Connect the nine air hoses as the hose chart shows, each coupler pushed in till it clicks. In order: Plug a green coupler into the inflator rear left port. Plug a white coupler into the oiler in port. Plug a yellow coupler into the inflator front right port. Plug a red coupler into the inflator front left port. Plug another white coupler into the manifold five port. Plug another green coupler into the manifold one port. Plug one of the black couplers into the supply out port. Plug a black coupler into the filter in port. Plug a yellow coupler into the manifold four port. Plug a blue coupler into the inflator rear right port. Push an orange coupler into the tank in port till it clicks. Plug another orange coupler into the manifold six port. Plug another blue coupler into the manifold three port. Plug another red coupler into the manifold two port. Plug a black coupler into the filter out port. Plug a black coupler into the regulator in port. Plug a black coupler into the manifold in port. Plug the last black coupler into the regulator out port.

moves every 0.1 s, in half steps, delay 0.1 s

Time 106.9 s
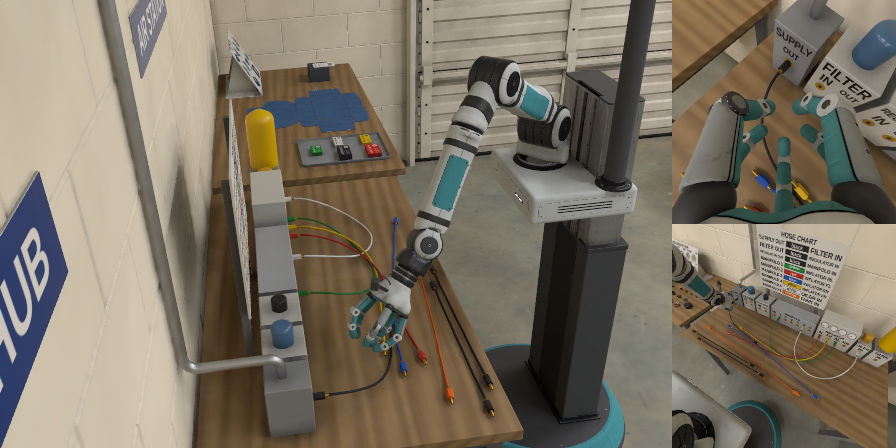C529 R506746551445572458490544589044t500470646i529491647m518524647r482524647l471490647e586625627

R514502562543440511500
R514502562539444509500
R511502557535446508500
R510502553528450508500
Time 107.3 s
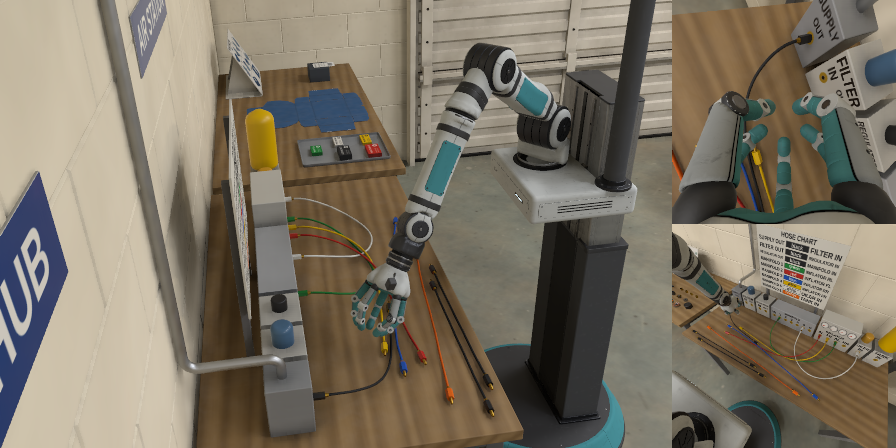C529 R509746564456581460448514585044t500470646i529491647m518524647r482524647l471490647e585619634

R511504547522458507500
R509502539518462506500
R509502537515464505500
R510504543518456506500
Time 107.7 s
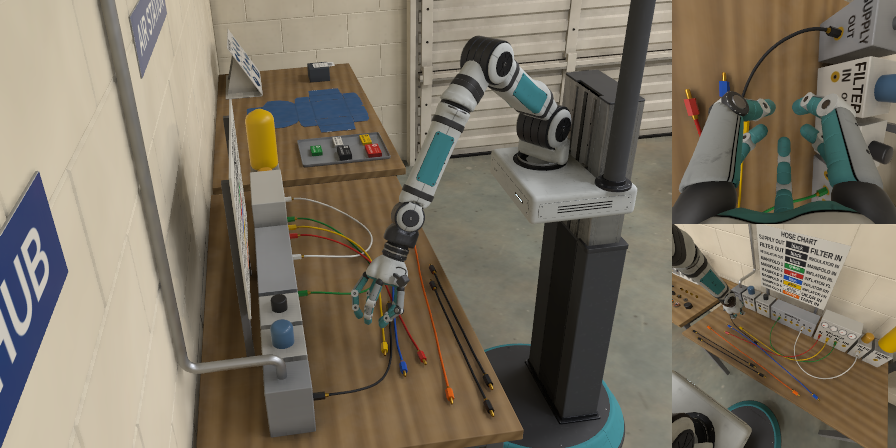C529 R511747572464585462425498566044t500470646i529491647m518524647r482524647l471490647e584616639

R513504557524442507500
R515502564528432508500
R516502568528428508500
R516504568528428508500
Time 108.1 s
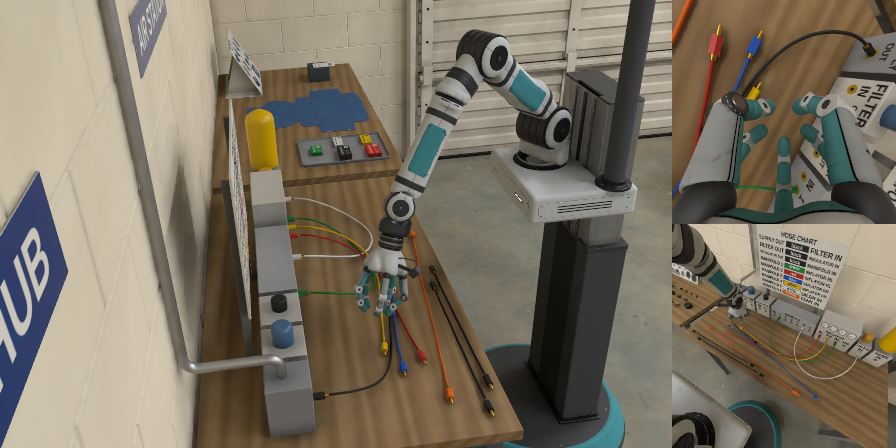C529 R514748584476590465405485526044t500470646i529491647m518524647r482524647l471490647e582614644

R513502567528428506500
R515502564530428505500
R514504562530426503500
R514504560529426502500
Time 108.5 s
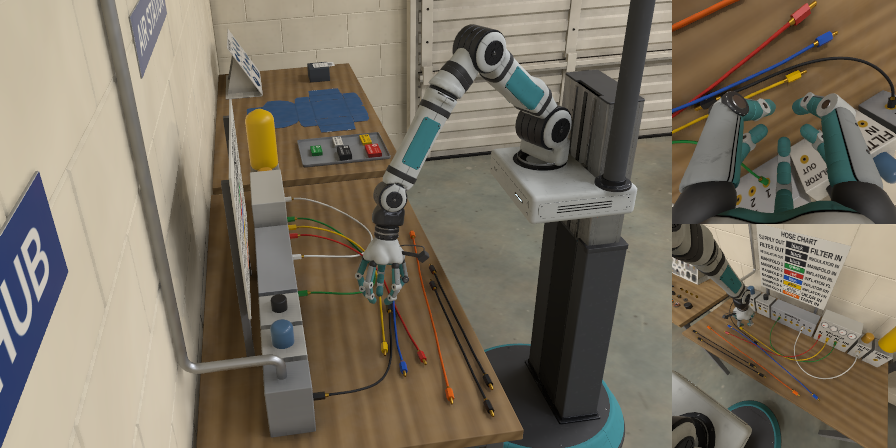C529 R517749598488596475407480469044t500470646i529491647m518524647r482524647l471490647e581612649

R514506560529428500500
R513508558531428499500
R513512557532428497500
R514518550529432493500
